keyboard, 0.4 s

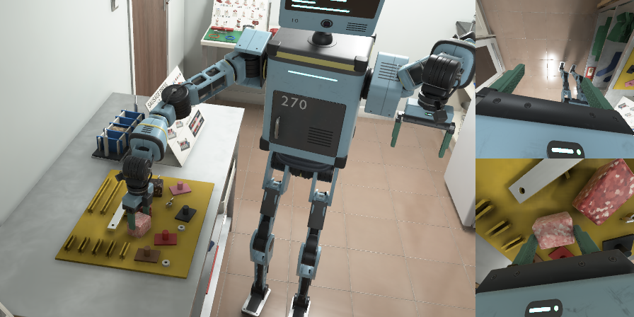R -253 1067 1266, 0 100 2, 41 -1 91, 70. L 514 624 1090, 0 100 0, -95 0 33, 110. Base. Camera 1130, 4 54 84, 100 -7 0

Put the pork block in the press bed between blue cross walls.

R> a1 r42 x3
